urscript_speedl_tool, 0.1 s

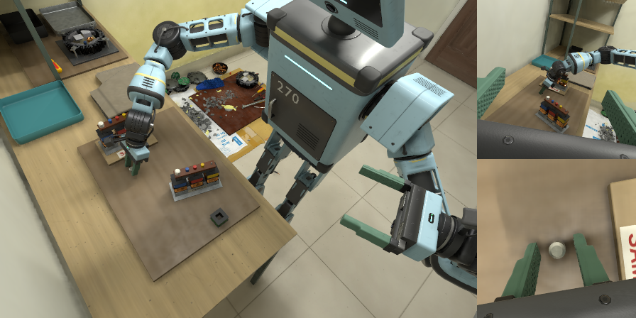R -307 859 553, -26 94 -23, -66 1 75, 39. L 252 404 228, -86 7 51, 51 1 86, 110. Base. Camera 1709, 8 81 58, 100 -10 0

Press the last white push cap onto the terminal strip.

speedl(in_tool([0.000, 0.000, 0.000, 0.00, 0.00, 0.00]), a=5) # right
rq_move(227) # right
speedl(in_tool([0.000, 0.000, 0.000, 0.00, 0.00, 0.00]), a=5) # left
rq_move(0) # left
set_base([0.000, 0.000, 0.00])
